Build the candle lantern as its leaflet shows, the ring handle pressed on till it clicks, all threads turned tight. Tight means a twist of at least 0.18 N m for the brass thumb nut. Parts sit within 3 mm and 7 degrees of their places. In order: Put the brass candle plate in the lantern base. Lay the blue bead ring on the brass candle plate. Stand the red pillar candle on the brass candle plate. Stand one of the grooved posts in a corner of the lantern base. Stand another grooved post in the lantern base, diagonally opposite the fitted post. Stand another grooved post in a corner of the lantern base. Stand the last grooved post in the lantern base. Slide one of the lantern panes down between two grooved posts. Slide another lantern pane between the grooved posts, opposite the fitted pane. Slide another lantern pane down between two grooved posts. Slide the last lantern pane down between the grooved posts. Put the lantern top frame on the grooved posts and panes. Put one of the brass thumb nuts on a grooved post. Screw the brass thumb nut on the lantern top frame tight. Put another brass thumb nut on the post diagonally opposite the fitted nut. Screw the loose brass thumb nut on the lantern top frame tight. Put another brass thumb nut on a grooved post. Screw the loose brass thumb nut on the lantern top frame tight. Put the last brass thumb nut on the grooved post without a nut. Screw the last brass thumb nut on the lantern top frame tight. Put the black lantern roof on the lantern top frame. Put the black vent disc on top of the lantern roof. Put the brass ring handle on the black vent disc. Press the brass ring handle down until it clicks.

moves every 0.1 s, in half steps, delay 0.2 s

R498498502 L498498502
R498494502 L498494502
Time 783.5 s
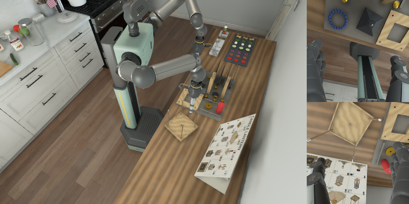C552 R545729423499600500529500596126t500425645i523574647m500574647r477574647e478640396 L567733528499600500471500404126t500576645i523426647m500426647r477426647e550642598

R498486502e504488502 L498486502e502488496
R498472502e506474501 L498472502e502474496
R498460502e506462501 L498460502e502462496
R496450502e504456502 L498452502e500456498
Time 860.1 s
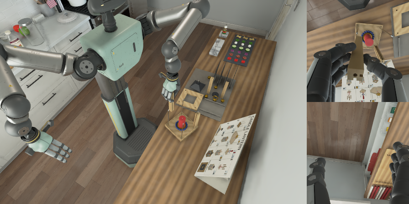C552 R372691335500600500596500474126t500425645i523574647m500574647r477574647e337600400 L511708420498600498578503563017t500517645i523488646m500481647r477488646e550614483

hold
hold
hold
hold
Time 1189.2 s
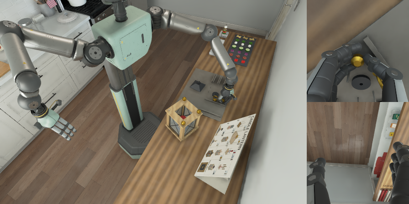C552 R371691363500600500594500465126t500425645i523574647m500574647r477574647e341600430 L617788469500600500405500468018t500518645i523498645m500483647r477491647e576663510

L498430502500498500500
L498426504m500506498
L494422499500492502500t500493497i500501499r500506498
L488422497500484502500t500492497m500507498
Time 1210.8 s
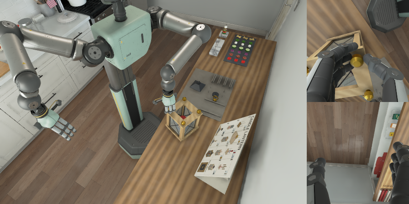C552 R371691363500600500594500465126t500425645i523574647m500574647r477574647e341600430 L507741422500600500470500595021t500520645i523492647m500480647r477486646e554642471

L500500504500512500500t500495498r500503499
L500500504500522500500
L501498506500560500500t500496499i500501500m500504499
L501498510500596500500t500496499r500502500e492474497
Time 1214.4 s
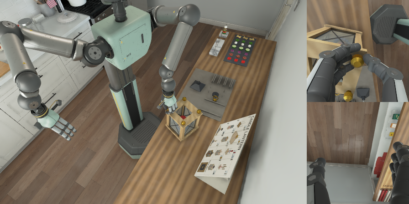C552 R371691363500600500594500465126t500425645i523574647m500574647r477574647e341600430 L507741421500600500430500572021t500519645i523496644m500480647r477487646e535613466

Lt500504500i500487502m500500499
Lt500501500i500491501m500502500r500498500
L500498504500498500500t500499500
L500498504500492500500t500498500
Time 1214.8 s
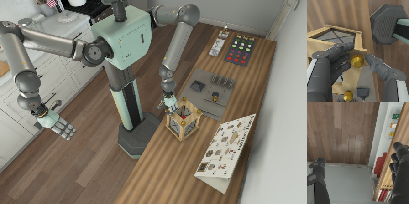C552 R371691363500600500594500465126t500425645i523574647m500574647r477574647e341600430 L507741421500600500430500572029t500524645i523483646m500477646r477479646e535613466

L502498500498458500500
L504500498498414500500i500499500
L508500499500388502500
L508498501500382502500
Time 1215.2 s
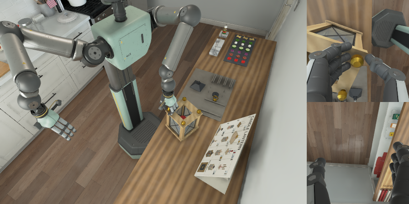C552 R371691363500600500594500465126t500425645i523574647m500574647r477574647e341600430 L508741421500600500411500545026t500523645i523480646m500479647r477479646e538616467

L510498503500382500500
L508498505500378500500
L505498507498382500500
L505498509498380500500
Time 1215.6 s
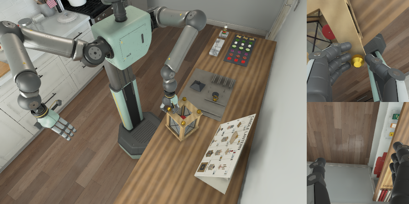C552 R371691363500600500594500465126t500425645i523574647m500574647r477574647e341600430 L510741420500600500408500460026t500523645i523479646m500479647r477479646e545623469

L505500509500382500500
L505500511500380502500e515528506
L505500511500380502500e517528508
L501498510500382500500e515532506
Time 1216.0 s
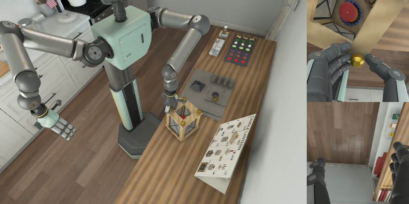C552 R371691363500600500594500465126t500425645i523574647m500574647r477574647e341600430 L510741421500600500463500407026t500522645i523479646m500479647r477479646e550629471

L499498512500380500500e514532505
L497498512500380500500
L497500510500382500500
L495500510500382500500
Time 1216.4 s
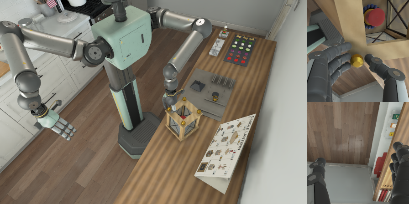C552 R371691363500600500594500465126t500425645i523574647m500574647r477574647e341601430 L511741423500600500549500413026t500522645i523479646m500479647r477479646e554635473

L493500509500380500500e496506496
L493498507500380500500e493496493
L492498503500380500500e493490493
L492498503498382502500e494502495
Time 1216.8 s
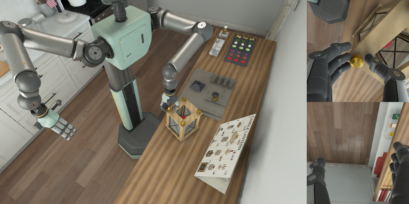C552 R371691363500600500594500465126t500425645i523574647m500574647r477574647e341601430 L510741424500600500599500483026t500522645i523479646m500479647r477479646e556640474

L492498501498380500500e493496493
L494498499500380500500t500499500m500501500e491500491
L494498497500382502500t500496500i500503500m500505500r500503500e489496491
L494498497498380502500t500495500i500504500m500506500r500504500e494500495
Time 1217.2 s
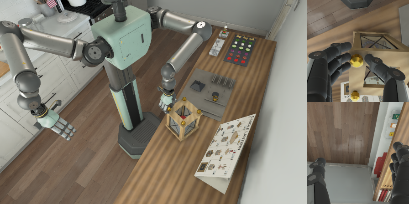C552 R371691363500600500594500465126t500425645i523574647m500574647r477574647e341600430 L508741424500600500576500565026t500522645i523479646m500479647r477479646e555639473

L496498496498380500500t500495500i500504500m500501500e489494491
L498500496500382500500t500495500i500504500r500504500e495504493
L500498498500416500500t500495500i500504500r500504500
L502498502500464502500t500500499i500504500r500504500
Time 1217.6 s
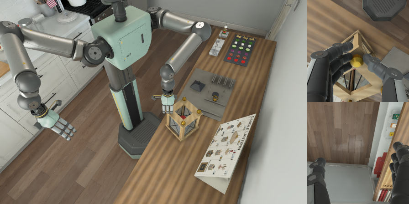C552 R371691363500600500594500465126t500425645i523574647m500574647r477574647e341601430 L507741423500600500497500600019t500519645i523483646m500481647r477482646e553639471

L502498502i500504500r500504500
Li500504500r500504500
Li500504500r500504500
L500498504500504498500i500504500r500505500
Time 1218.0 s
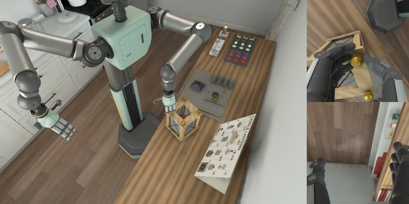C552 R371691363500600500594500465126t500425645i523574647m500574647r477574647e341601430 L507741422499600500470500596022t500519645i523488646m500480647r477487646e554640471

L500498504500508498500i500504500r500499500
L500500504500510500500t500500501i500505500
L499500506500512502500i500505500
L501498508500544500500t500499500i500500499m500502500r500502500e498486500
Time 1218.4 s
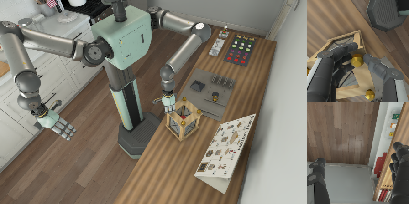C552 R371691363500600500594500465126t500425645i523574647m500574647r477574647e341601430 L507741422500600500474500597022t500519645i523491646m500480647r477488647e553640471

L501498508500586500500t500494498i500500499m500504499r500505499e492472497
L501498510500610500500t500491496i500502498m500507498r500507498e490468497
L503498510500616500500t500490496e492468499
L505498509500620500500t500491497i500504499m500507498r500505498e490468499
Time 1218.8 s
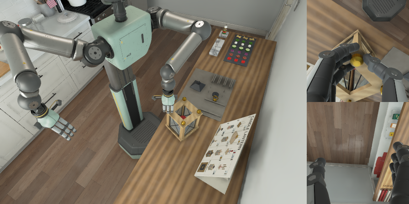C552 R371691363500600500594500465126t500425645i523574647m500574647r477574647e341600430 L507741423500600500517500599019t500518645i523494646m500481647r477489646e553637471

L507498507500618500500e488468499
L507498507500618500500r500505498e488468499
L508498505500618500500m500508498e484468496
L508498503500620498500t500492497r500506498e481468494
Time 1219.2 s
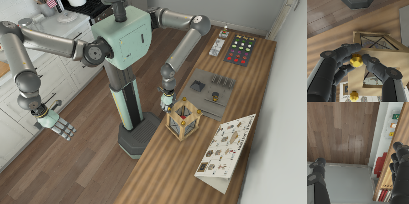C552 R371691363500600500594500465126t500425645i523574647m500574647r477574647e341601430 L508742424500600500587500550017t500516644i523497644m500481647r477490646e551630471

L508496501500618498500e479468494
L508498499500618500500e477468493
L506498499500616500500e475470491
L506498497500620498500
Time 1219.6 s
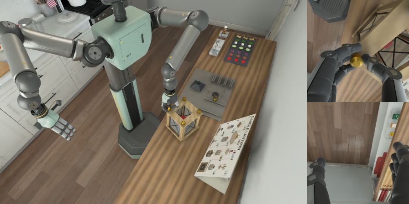C552 R371691363500600500594500465126t500425645i523574647m500574647r477574647e341601430 L510742424500600500594500465017t500516644i523498644m500481647r477490646e547623471

L504498496500618498500
L503498494498618500500e465470490
L503498494498618500500
L501496494500618498500e483492492
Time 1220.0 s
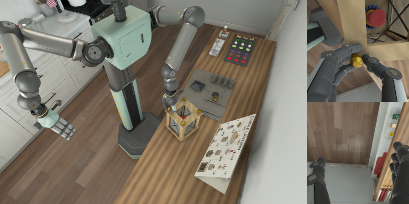C552 R371691363500600500594500465126t500425645i523574647m500574647r477574647e341600430 L511742423500600500533501406017t500516644i523498644m500481647r477490646e542617469

L499498494500618498500e501512494
L498498496500618500500e508514499
L496498498498618500500e508514499
L494498497498616500500e508514499
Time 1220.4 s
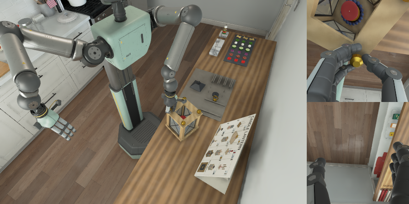C552 R371691363500600500594500465126t500425645i523574647m500574647r477574647e341601430 L510742421500600501439500421017t500516644i523498644m500482647r477490646e538615467

L494498499498618500500e498504496
L494498501500618500500e496504496
L494498501500618498500e504510498
L494498503498616500500
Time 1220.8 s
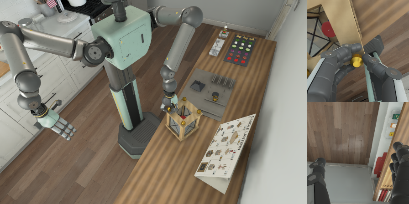C552 R371691363500600500594500465126t500425645i523574647m500574647r477574647e341600430 L509742421500600500401500485017t500517644i523498644m500482647r477491646e539617467

L493498505498618500500r500504499
L495498506500586500500t500496499m500503499r500502500
L498498504500542500500t500500499m500499500r500499500
Lt500501500i500499500
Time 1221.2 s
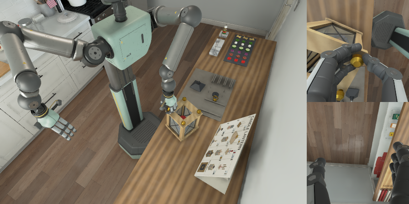C552 R371691363500600500594500465126t500425645i523574647m500574647r477574647e341601430 L507742421500600500423500564017t500517644i523498644m500482647r477491646e537615467

Lm500499500r500499500
Lt500501500i500498500m500499500r500499500
Lt500502500i500497500m500498500r500497500
L498498502500502500500t500506500i500492501m500495500r500491500
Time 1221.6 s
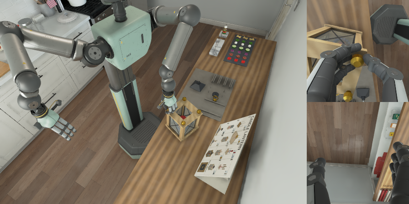C552 R371691363500600500594500465126t500425645i523574647m500574647r477574647e341601430 L507742421500600500430500571020t500519645i523497644m500481647r477490646e536614466

Lt500507500i500487502m500496500r500487500
Lt500505500i500486502m500498500r500487500
L500498504500498500500t500501500i500489501m500501499r500493500
L502498504500496500500t500498500m500502499r500499500
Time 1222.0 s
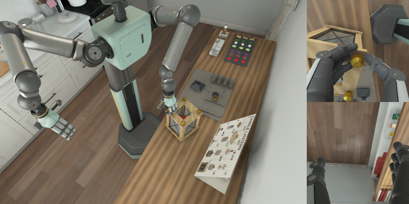C552 R371691363500600500594500465126t500425645i523574647m500574647r477574647e341601430 L507742421500600500431500572030t500525645i523486646m500477647r477479646e535614466

L502498504500486500500r500502500
L502500502500448500500i500498500m500501500
L504500498498408500500
L504498498498392502500
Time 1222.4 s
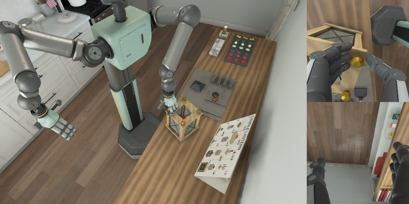C552 R371691363500600500594500465126t500425645i523574647m500574647r477574647e341601430 L507742421500600500424500565027t500523645i523480646m500478646r477478646e536614466

L506498499500388502500
L508498501500388500500
L508498503500388500500
L506498505500388500500
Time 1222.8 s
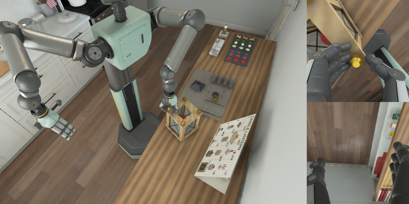C552 R371691363500600500594500465126t500425645i523574647m500574647r477574647e341601430 L508742420499600500400499491026t500523645i523479646m500479646r477479646e542620468

L507498507500386500500
L507498507500388500500e519530506
L505498509500388500500e519526508
L505498511498388500500e517526508
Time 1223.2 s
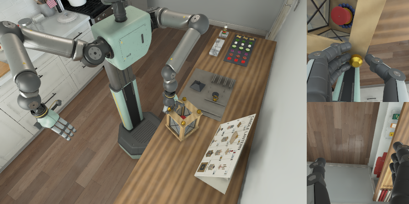C552 R371691363500600500594500465126t500425645i523574647m500574647r477574647e341601430 L510741421500600500449500414026t500523645i523479646m500479646r477479646e550629470

L503498512498386500500e519528510
L501498512500388500500e514530505
L499500512500388500500e514532505
L497500510500388500500e510530503
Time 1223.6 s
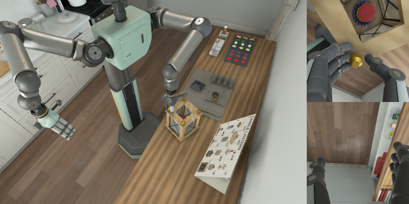C552 R371691363500600500594500465126t500425645i523574647m500574647r477574647e341601430 L511741422500600500520500402026t500523645i523479646m500479647r477479646e553633472

L495500510500388502500e502512500
L493498509500388500500e498500498
L493498509500388500500e498504498
L491498505500388500500e496500496
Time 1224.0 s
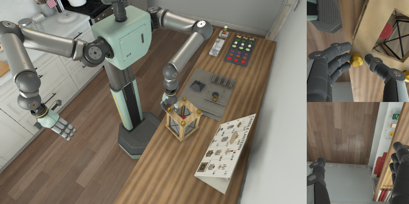C552 R371691363500600500594500465126t500425645i523574647m500574647r477574647e341601430 L510741424500600500591500459026t500523645i523479646m500479647r477479646e555638473

L492498503500388500500e495504493
L492498501498386500500e493496493
L494500501498386502500e494502495
L494498499500388502500e494498495
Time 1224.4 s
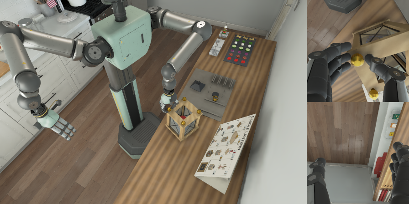C552 R371691363500600500594500465126t500425645i523574647m500574647r477574647e341600430 L508741424500600500595500530026t500523645i523479646m500479647r477479646e555639473

L494498499500388502500t500499500i500501500m500502500e493500493
L494498497500388500500t500495500i500504500m500505500r500504500e495502493
L496498496500388500500e491502491
L498498496500390500500t500495500i500504500m500505500e495508493
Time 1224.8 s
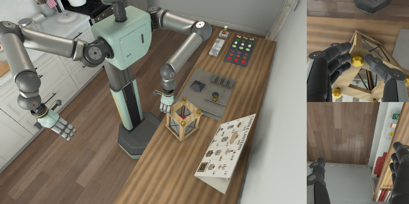C552 R371691363500600500594500465126t500425645i523574647m500574647r477574647e341601430 L507741423500600500541500591025t500522645i523479646m500479647r477479646e554638472

L500498496498394500500t500498500i500504500m500505500r500504500
L500500498498434500500t500501500i500504501m500501500r500504501
L502500502500476500500t500501500i500504501m500499500
Li500505500r500504500
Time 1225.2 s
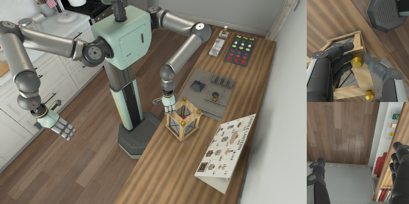C552 R371691363500600500594500465126t500425645i523574647m500574647r477574647e341600430 L507741422500600500466500594018t500519645i523484646m500484647r477483646e553641471

Li500506500r500506500
Li500506500r500506500
L500498504500508500500i500506500r500501500
L500498504500516500500t500498499i500501499m500502499r500502499
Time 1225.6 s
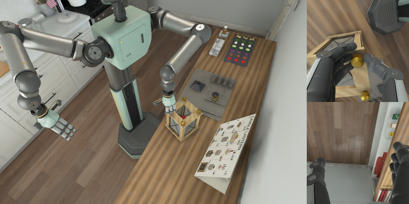C552 R371691363500600500594500465126t500425645i523574647m500574647r477574647e341600430 L507741422500600500462500593020t500520645i523490647m500482647r477488647e553642471

L499498506500518500500t500490497i500504498m500506498r500506498
L499498506500524500500t500482493i500507496m500510497r500510496
L499498508500556500500t500477489i500510495m500513495r500513494e494480497
L501498510500592500500t500484493i500505497m500510496r500510496e494468499
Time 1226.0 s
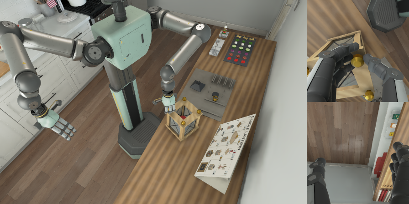C552 R371691363500600500594500465126t500425645i523574647m500574647r477574647e341600430 L507741422500600500473500596018t500518645i523494646m500483647r477489647e553641471

L503498510500608500500i500503499m500511496r500510496e492466499
L503496508500610500500t500483493i500501500m500513496r500511496
L505496509500612500500t500484493m500512496
L507498507500612500500t500483493
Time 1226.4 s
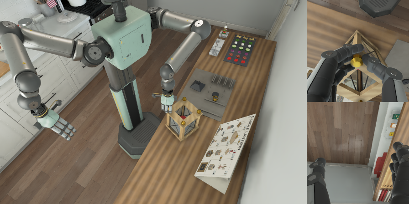C552 R371691363500600500594500465126t500425645i523574647m500574647r477574647e341601430 L507741424500600500548500588015t500516644i523501643m500483646r477490647e552634471

L508498505500610500500t500481491i500502499m500513495r500513494e486468497
L508498505500610498500t500480490m500514495e484464496
L508498503500610498500e484468496
L508496501500614498500t500480491e482468496
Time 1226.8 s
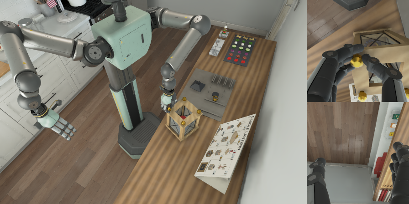C552 R371691363500600500594500465126t500425645i523574647m500574647r477574647e341601430 L509742425500600500597500525015t500516644i523503642m500483647r477490647e550628471

L508496499500614500500e479468494
L508498497500610500500e475470491
L506498497500612498500
L504496496500612498500
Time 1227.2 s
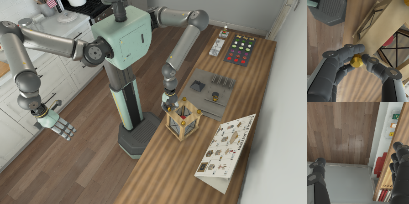C552 R371691363500600500594500465126t500425645i523574647m500574647r477574647e341600430 L510742424499600500584501445015t500515644i523503642m500483647r477490647e546621470

L503496494500612498500
L503498494498612498500e481488492
L501498494498612500500e488494495
L501498494500612500500e494502495
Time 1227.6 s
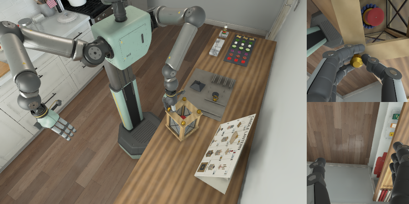C552 R371691363500600500594500465126t500425645i523574647m500574647r477574647e341601430 L511742423500600501527501404015t500515644i523503642m500483647r477489647e542617469

L498498496500610498500e497506494
L496498496498612498500e498504496
L496498498498612500500t500484493i500499501e496504496
L496498498498604500500t500483492r500514494e496500498
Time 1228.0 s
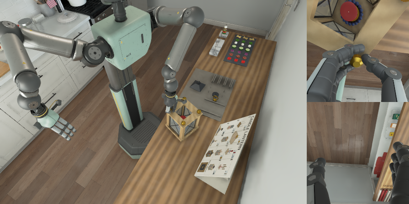C552 R371691363500600500594500465126t500425645i523574647m500574647r477574647e341601430 L510742421500600501447500415015t500515644i523503642m500483647r477489647e541617468

L498498500498566500500t500481491i500501500m500515494
Le498504498
L502498500500504500500
hold
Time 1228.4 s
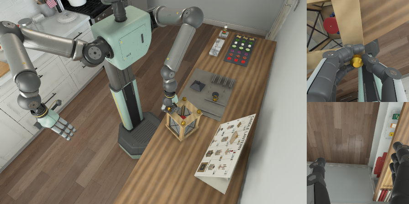C552 R371691363500600500594500465126t500425645i523574647m500574647r477574647e341601430 L509742420500600500408500460014t500515644i523503642m500483647r477490646e540617467

hold
L502496502
L502496502498502500500
L500498502498520500500
L500498502498540500500e500502498
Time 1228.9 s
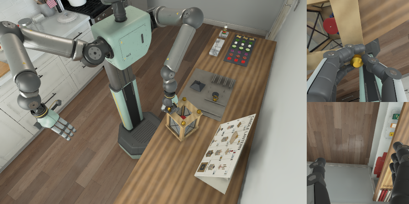C552 R371691363500600500594500465126t500425645i523574647m500574647r477574647e341601430 L509742420500600501408500461014t500515644i523504642m500483646r477490646e540618467

L498498502500548500500e506508499
L498498502500546500500
L500498502498528500500
L502496502498512500500
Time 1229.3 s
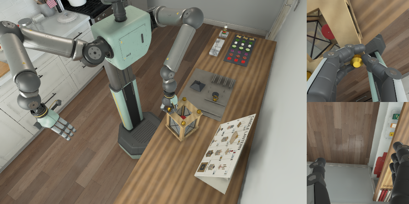C552 R371691363500600500594500465126t500425645i523574647m500574647r477574647e341600430 L509742420500600501401500487014t500515644i523504642m500483646r477490646e540618467

L502496502
hold
L502496502500504502500
L500498502500520500500
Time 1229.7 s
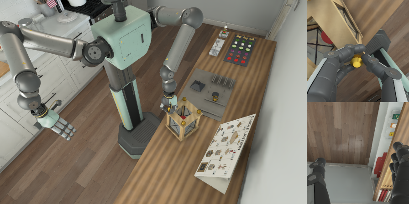C552 R371691363500600500594500465126t500425645i523574647m500574647r477574647e341600430 L509742420500600500400500496014t500515644i523504642m500483646r477491646e539618467

L500498504498538500500e500502500
L498496504498548500500e508508503
L500498504500546500500
L500498502500530502500m500516494r500511496
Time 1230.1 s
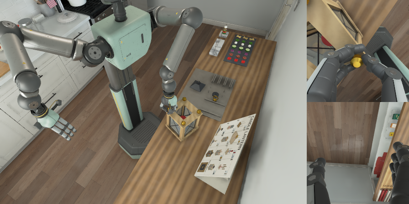C552 R371691363500600500594500465126t500425645i523574647m500574647r477574647e341600430 L508742420500600500401500511014t500515644i523504642m500483646r477491646e539617467

hold
hold
hold
L500498502500522500500
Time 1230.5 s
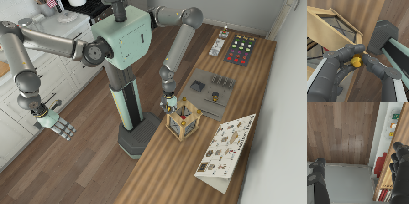C552 R371691363500600500594500465126t500425645i523574647m500574647r477574647e341601430 L508742421500600500405500532015t500516644i523504642m500483646r477493646e539618467

L498498504500542500500
L498498504498550500500
L500498504498548500500r500508496
L500498502500532500500
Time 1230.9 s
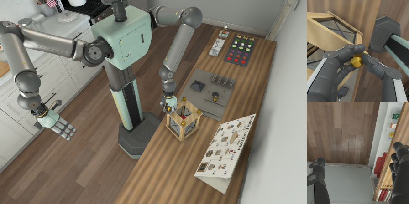C552 R371691363500600500594500465126t500425645i523574647m500574647r477574647e341601430 L508742421500600501413500549015t500516644i523504642m500483646r477493646e537616466

hold
hold
L502498502498512502500
L500498502500524502500
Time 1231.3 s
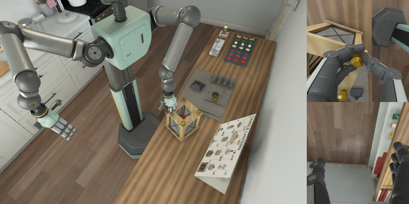C552 R371691363500600500594500465126t500425645i523574647m500574647r477574647e341601430 L507742421500600500423500563015t500516644i523504642m500482647r477494646e536615466

L500498502500528500500
L500498502500526500500
L500498502500518500500m500518493r500506497
hold
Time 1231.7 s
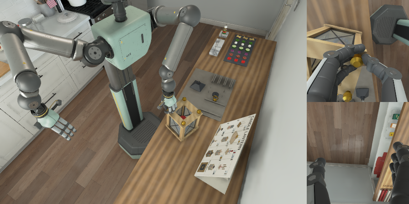C552 R371691363500600500594500465126t500425645i523574647m500574647r477574647e341601430 L507742421500600500433500574016t500516644i523504642m500482647r477494645e535614466

hold
L502498500498494500500
L502498500498488500500t500485494m500514495r500505498
L502498500500484500500t500495498m500505499r500502499
